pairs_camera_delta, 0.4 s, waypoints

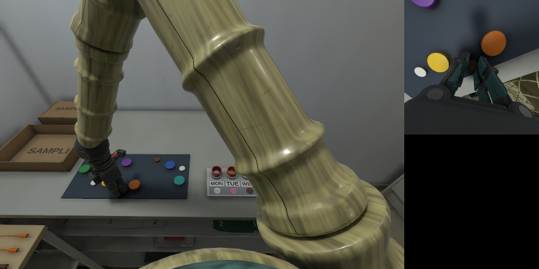R -316 201 684, 0 74 67, 74 46 -50, 21. Base. Head -24 42. Camera 639, 0 -74 -67

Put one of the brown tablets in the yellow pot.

position x=+35 y=-39 z=-30 rotation rx=+0.1 ry=+0.0 rz=+0.0 grip=-3 | base forward=+0 left=+0 turn_left=+0.0 | head pan=+0.2 tilt=+0.0
